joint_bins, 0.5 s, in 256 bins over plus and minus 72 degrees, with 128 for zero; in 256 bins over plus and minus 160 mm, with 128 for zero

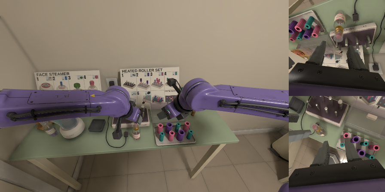R joints 154 63 47 135 -61 -71 -120, 442 -170 241, 47 23 -85, 43 -90 0, 40. L joints 129 22 67 111 -61 -64 69, 469 -34 206, 37 -25 -90, 57 82 0, 56. Torso joints 711. Base. Camera 133 -17 617, 75 -15 -64, -20 -98 0

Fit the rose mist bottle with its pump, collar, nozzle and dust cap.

128 128 128 128 128 128 128 109 131 127 131 126 135 124 127 152 128 128 128 128
